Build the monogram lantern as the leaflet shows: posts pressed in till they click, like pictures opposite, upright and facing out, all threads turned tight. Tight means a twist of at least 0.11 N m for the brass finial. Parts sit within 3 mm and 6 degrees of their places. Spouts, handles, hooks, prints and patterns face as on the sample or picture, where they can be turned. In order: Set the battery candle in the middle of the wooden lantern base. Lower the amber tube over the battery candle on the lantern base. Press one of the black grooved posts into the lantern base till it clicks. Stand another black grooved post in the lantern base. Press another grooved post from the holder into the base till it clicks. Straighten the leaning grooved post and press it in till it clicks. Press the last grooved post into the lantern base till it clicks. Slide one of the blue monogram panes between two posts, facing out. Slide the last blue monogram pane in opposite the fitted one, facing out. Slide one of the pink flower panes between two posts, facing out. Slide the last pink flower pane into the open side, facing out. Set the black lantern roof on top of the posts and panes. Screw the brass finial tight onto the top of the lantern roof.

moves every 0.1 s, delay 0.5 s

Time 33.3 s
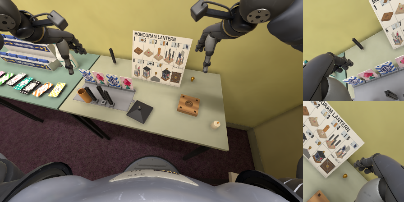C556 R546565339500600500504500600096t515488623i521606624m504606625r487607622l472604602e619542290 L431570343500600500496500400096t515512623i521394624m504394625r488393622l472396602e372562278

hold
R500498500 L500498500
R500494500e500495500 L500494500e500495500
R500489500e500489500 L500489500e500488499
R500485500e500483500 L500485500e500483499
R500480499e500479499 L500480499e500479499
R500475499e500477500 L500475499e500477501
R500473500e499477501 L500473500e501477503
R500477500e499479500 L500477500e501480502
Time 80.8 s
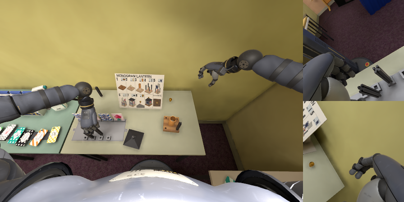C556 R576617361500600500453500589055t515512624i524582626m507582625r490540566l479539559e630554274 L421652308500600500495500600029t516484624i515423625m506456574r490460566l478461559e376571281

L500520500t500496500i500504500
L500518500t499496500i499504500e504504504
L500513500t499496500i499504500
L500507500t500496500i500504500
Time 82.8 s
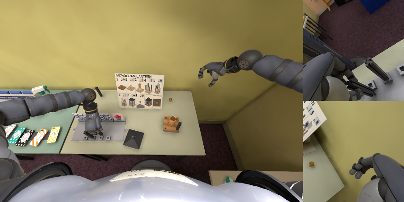C556 R576617361500600500453500589055t515512624i524582626m507582625r490540566l479539559e630554274 L421662308500600499495501600002t515465624i516440625m506456572r490460564l479460558e379575284

L551490512500483500500m500500497r500499497l500499498e517506521
L551492512499483500500e519506522
L551492511499484499500m500500497l500499498e520507520
L551492510500484499500m500500497r500499498l500499498
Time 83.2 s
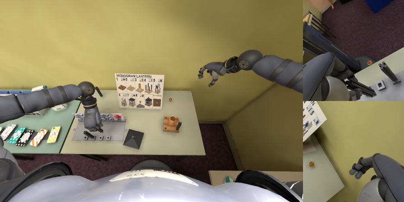C556 R576617361500600500453500589055t515512624i524582626m507582625r490540566l479539559e630554274 L426650309500600500489500599002t515464624i516440625m506456569r490460561l479460555e377572283

L550492510501483500500
L550493510500483500500
L551492511500483499500m500499499r499498499
L551492511500484499500e525504518
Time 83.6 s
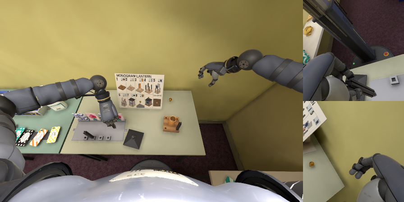C557 R576617361500600500453500589055t515512624i524582626m507582625r490540566l479539559e630554274 L448646313500600499465501594002t515464624i516440625m507456566r490459558l478459553e384574291

L550492511500484500500e526502518
L550492510500483500500e527503516
L551492510501483499500e528502515
L551492511501484499500
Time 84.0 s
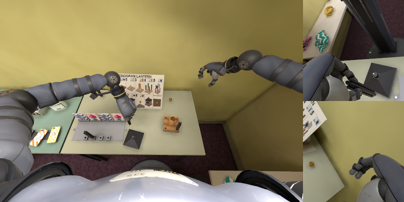C556 R576617361500600500454500589055t515512624i524582626m507582625r490540566l479539559e630554274 L474642319500600499439501580002t515464624i516440625m507456563r490458556l478458551e397579301

L550492511501483499500
L550492511501483500500
L550493511500483500500
L551494511500484499500e536496511
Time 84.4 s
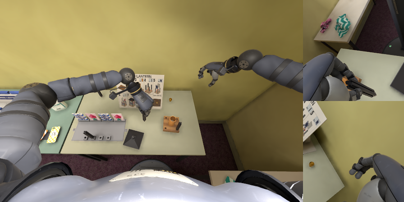C556 R576617361500600500453500589055t515512624i524582626m507582625r490540566l479539559e630554274 L494639323500600498423501564002t515464624i516440625m507455562r490457555l478458551e406579307

L551497511501484499500
L549502511501483500500
L542515509501486500500
L532528507501489500500
